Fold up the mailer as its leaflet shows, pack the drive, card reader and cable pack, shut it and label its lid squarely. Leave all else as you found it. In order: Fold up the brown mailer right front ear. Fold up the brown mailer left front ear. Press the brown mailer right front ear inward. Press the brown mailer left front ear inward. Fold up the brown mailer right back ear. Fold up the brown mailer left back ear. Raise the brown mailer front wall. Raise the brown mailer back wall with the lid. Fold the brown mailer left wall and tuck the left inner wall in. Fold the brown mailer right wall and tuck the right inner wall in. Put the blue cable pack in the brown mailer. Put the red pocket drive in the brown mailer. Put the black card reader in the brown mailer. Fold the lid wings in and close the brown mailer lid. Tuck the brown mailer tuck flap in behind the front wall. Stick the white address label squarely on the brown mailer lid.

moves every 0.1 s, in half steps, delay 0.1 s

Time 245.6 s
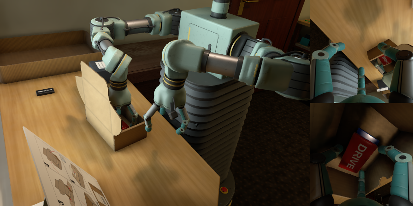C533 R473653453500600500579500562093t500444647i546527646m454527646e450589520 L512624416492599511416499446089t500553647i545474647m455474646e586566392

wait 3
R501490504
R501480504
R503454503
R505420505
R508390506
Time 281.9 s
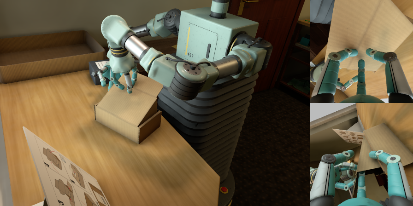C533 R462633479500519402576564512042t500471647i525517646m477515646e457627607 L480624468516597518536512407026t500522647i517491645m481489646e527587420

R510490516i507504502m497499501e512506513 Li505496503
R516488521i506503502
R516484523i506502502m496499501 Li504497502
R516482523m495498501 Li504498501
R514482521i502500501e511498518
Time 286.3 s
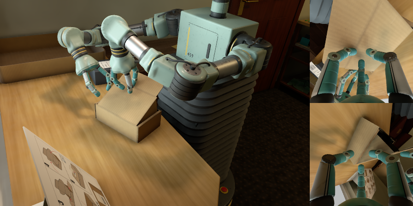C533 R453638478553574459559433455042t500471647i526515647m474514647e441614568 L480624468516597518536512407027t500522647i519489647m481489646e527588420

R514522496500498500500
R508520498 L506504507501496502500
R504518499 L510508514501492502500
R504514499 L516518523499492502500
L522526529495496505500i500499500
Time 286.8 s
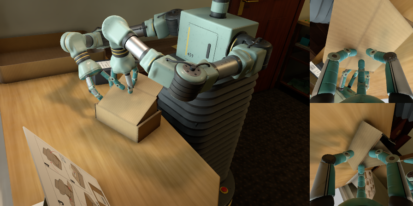C533 R455642478554574459559433456043t500471647i526516647m475516647e442616568 L481625470515597519538512408026t500522647i516489646m481489646e527590420

L527534532485498512500i502498501
Ri499496500 L528540534475500521500i504497502
Rm500497500 L527546530466500528500i506497503
Rm500496500 L523550525461500531500i507497503e489498513
Ri499494500 L520534522467500525500e490476509
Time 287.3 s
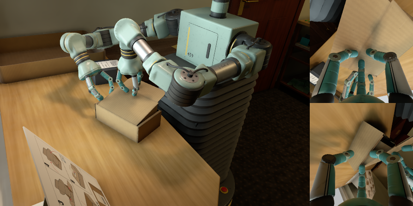C533 R455642478554573459559432456044t500471647i526517647m475517647e442616568 L485633475504600505538503408025t500522647i515489645m481489646e526594421

Ri499494499m500495500e499498498 L520508520i506498502
Ri499493499 L524488527493500506500i506498502
Rm501495500 L533476537504500499500
Ri499493499m501495500 L540484549502500499500i502499501
Ri499493499m501495500 L547498558497500503500i500501500
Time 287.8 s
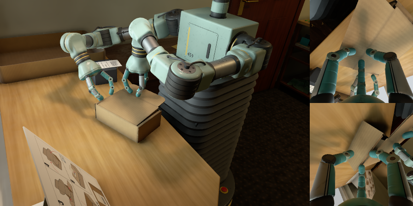C533 R455642478554573459559432456044t500471647i526516647m475516646e442615568 L489634481495600494538497408030t500522647i522487648m481489646e523589424

Rm501494500 L543516553488500507500i498501499
Ri498492499 L534532541483500513500i498501499
L523544523479500516500
L513552511478500518500
Ri498491500 L507550504481500515500
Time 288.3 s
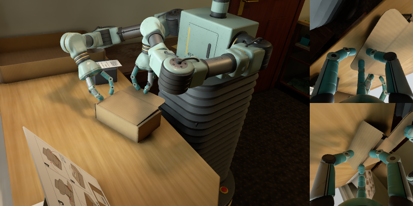C533 R455642478554573458559432456043t500471647i526516647m475515647e442615568 L495639489489598485539490408028t500522647i520489647m481489646e518590431

Rm500494500 L501544498
Ri498491499 L496538493t500501500
L493536488
Rm501494499 L492528486
Ri499491499 L493520488
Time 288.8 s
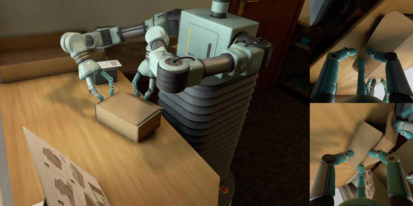C533 R455642478554573458559432456043t500471647i525515647m474515647e442615568 L495646488483596478540486409028t500521646i520489647m481489646e518593432

L496504493
Ri498491498 L502488501
L505484503t500503502
Rm502494499 L503486503
Ri498490499
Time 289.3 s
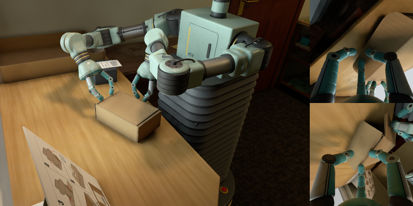C533 R455642478554573459559432456043t500471647i525515647m474515647e442615568 L495646488483596478540486409027t500521646i520489647m481489646e518592432

hold
Lt500503501
Ri498490498
Rt500499499i500491498m501495499 Lt500504501
R504506499t500490500i508495499m492500500 L502486499
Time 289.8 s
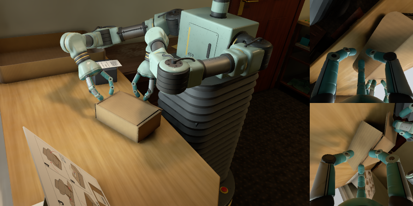C533 R455642478554573459558432456042t500471647i525515647m474514647e442615568 L495646488483596478540486409028t500521647i520489647m481489646e517592433

R504498499t500482500i518501499m483505500 L505470503
R499482502t500476500i528507499m472511499 L507458504
R492466508i529510499m472513499 L507452504
R480456501496490507500i517511500m487510500 L504444501t500500501
R470458487490478511500i501508500m499505500 L501434496t500499500
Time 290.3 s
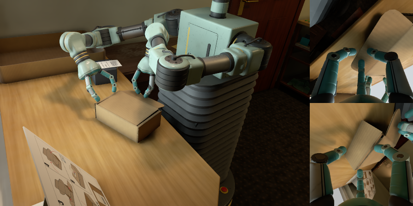C533 R454639478554574459559433455095t500447647i551521646m449525646e441613568 L495640488483596478540486409030t500524647i520489647m481489646e517587433

R461466463482460519500i495504501m505501501 L495422489511500493500
R456474443478448525500i494502501 L489412480524500481500t500498499
R454480429472438528500 L485406475535500474500
R458484420471434531500 L485406475540500471500
R467488416471434531500m501500500 L489410480536500472500
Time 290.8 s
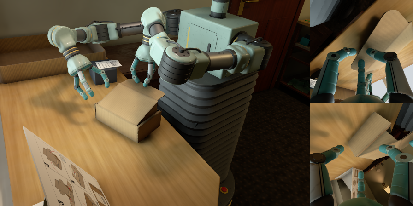C533 R446634470555576466577438485095t500445646i548528647m452527647e440602551 L493624486493599490539494408029t500523647i520489647m481489646e522580427

R475490414469434531500 L493416488533500475500
R486496415469434531500 L498428494524500481500e508486492
R496500416469432533500 L502440501519500487500e505486497
R510510423469432533500 L505460505e502492499
R527520429469432533500
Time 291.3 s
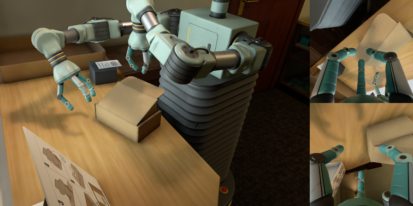C533 R441634453553581474583456534095t500445646i548528647m452527647e446592527 L492610485507599509539506408029t500523647i520489647m481489646e524576425

R546536440469432531500
R565552448469432531500 L504494501
R574564460472438528500
R577566469476448525500
R569556488482464517500
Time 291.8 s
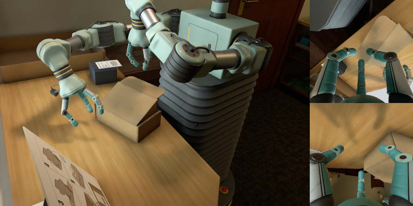C533 R452644441545587480562485577095t500445646i548528647m452527647e451596519 L493608485508599511539507408029t500523647i520489647m481489646e524576425

R557542505
R542526518
R528512521
R517502516
R511500510
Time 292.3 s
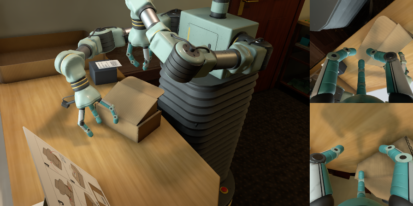C533 R459650443543588480555492583095t500445646i548528647m452527647e449602524 L493608485508599511539507408029t500523647i520489647m481489646e524576425

hold
R505498503
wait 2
L502498501
hold
Ri499501500
